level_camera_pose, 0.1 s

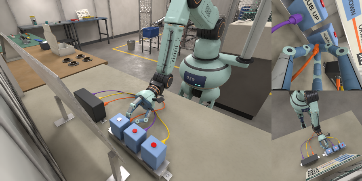R -39 386 381, -62 29 -73, -76 -48 45, 8, tips 0 -15 145, 12 7 145, -5 6 144. Base. Camera 432, -2 55 84, 100 4 0
R490597345438529427424452545008t500500500i500500500m500500500 B500500500

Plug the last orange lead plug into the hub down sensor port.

R490597345439530427424452544000t500503499i496498498m503498498
